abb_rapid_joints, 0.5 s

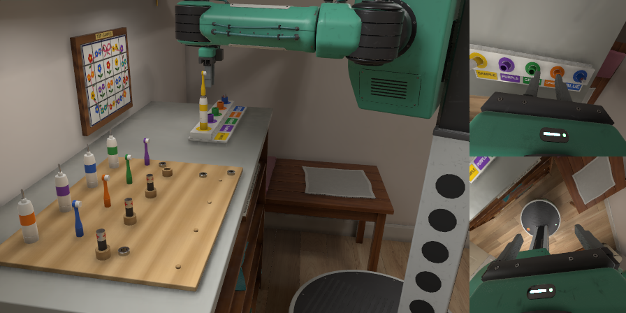R joints 117 45 -75 138 -51 97 -82, 302 -158 337, 0 0 -100, 0 -100 0, 110. L joints 91 15 -92 77 91 -87 84, 659 10 130, 1 -2 -100, 38 -93 2, 31. Torso joints 647. Base. Camera -154 1152 426, 49 -79 -38, -85 -53 2
T_ROB_R: MoveAbsJ [117.2,45.5,-75.0,137.8,-51.5,97.4,-82.5], vmax, fine, tool0;
T_ROB_R: g_MoveTo 110.0;
T_ROB_L: MoveAbsJ [90.9,14.8,-92.3,77.0,91.0,-86.8,84.3], vmax, fine, tool0;
T_ROB_L: g_MoveTo 31.4;
Set_torso [647.1];
Set_base [0.0,0.0,0.0];

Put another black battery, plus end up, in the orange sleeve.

T_ROB_R: MoveAbsJ [117.5,45.4,-74.7,137.4,-51.0,97.8,-82.6], vmax, fine, tool0;
T_ROB_L: MoveAbsJ [93.4,34.7,-92.9,93.6,92.7,-88.3,80.9], vmax, fine, tool0;
Set_torso [642.8];
Set_base [-0.2,0.1,0.0];
